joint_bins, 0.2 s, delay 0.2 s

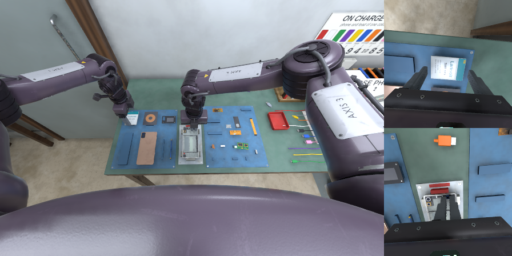R joints 89 6 -119 78 -62 4 -17, 479 -9 32, 0 -1 -100, 2 -100 1, 6. L joints 83 42 -108 70 -67 2 30, 552 309 37, 0 0 -100, 100 1 0, 89. Torso joints 770. Base. Head 0 60. Camera 124 2 661, 49 0 -87, 0 -100 0

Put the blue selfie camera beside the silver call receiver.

128 128 128 127 128 128 127 14 128 128 128 128 128 128 128 206 128 128 128 128 128 128
